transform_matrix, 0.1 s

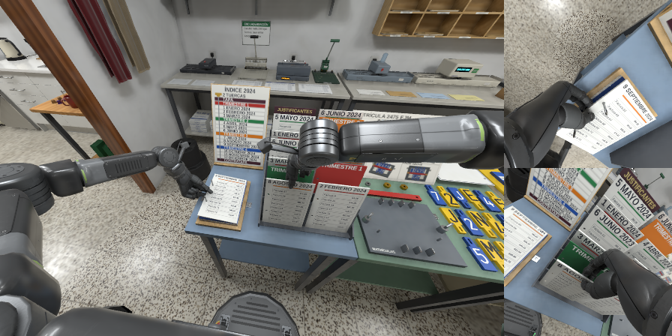R 418 -60 200, -15 1 -99, 99 -2 -15, 0, tips 15 40 124, 23 53 125, 6 53 125, -10 40 62, -21 40 56. L 460 244 42, -4 -85 -52, -6 -52 85, 0, tips 14 -41 124, 24 -55 125, 7 -54 127, -10 -43 56, -22 -42 51. Base. Head 8 45. Camera 74 12 600, 70 10 -71, 14 -99 0
right matrix: 0.019 0.989 -0.145 0.418 1.000 -0.018 0.006 -0.060 0.004 -0.145 -0.989 0.200; gripper: 0.000; thumb: 0.015 0.040 0.124; index: 0.023 0.053 0.125; middle: 0.006 0.053 0.125; ring: -0.010 0.040 0.062; little: -0.021 0.040 0.056
left matrix: 0.998 -0.059 -0.038 0.460 -0.063 -0.519 -0.852 0.244 0.031 0.853 -0.521 0.042; gripper: 0.000; thumb: 0.014 -0.041 0.124; index: 0.024 -0.055 0.125; middle: 0.007 -0.054 0.127; ring: -0.010 -0.043 0.056; little: -0.022 -0.042 0.051
base: 0.000 0.000 0.000
head: 0.141 0.786

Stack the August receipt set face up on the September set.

right matrix: 0.019 0.990 -0.143 0.418 1.000 -0.018 0.005 -0.060 0.003 -0.143 -0.990 0.200; thumb: 0.017 0.060 0.115; index: 0.022 0.043 0.120; middle: 0.005 0.045 0.120; ring: -0.010 0.040 0.059; little: -0.021 0.040 0.054
left matrix: 0.998 -0.059 -0.039 0.459 -0.065 -0.570 -0.819 0.244 0.026 0.820 -0.572 0.040; thumb: 0.015 -0.058 0.118; index: 0.022 -0.046 0.121; middle: 0.005 -0.043 0.121
